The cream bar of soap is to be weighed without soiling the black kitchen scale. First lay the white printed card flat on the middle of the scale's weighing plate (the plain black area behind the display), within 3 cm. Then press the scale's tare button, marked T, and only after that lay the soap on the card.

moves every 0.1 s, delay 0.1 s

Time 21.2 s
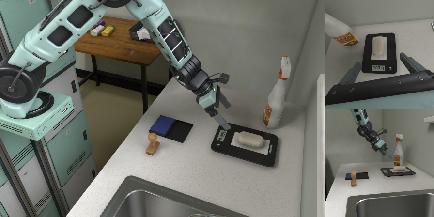C538 R555657442565575487480500402110e469544433

hold
hold
hold
R499499500
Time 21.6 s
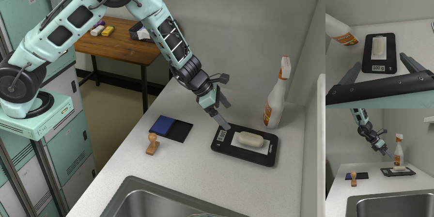C538 R555657442565575487480500402110e469544433

hold
hold
hold
hold
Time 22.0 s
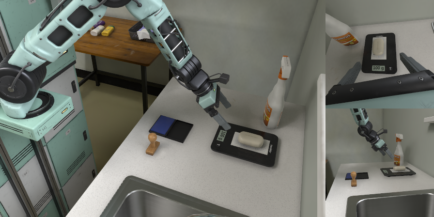C538 R555657442565575487480500402110e469544433

done
